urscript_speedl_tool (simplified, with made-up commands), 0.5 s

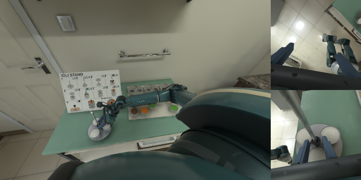R -219 526 280, -67 71 -23, -33 0 95, 33. L -471 96 -106, 0 100 0, 83 0 56, 110. Base. Head -34 41. Camera 598, 0 66 75, 100 0 0

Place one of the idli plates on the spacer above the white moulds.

right: speedl(in_tool([-0.106, 0.070, -0.174, -0.23, 0.00, 0.24]), a=5)
right: rq_move(178)
left: speedl(in_tool([0.000, 0.000, 0.000, 0.00, 0.00, 0.00]), a=5)
left: rq_move(0)
set_base([0.000, 0.000, 0.000])
set_head([0.00, 0.00])
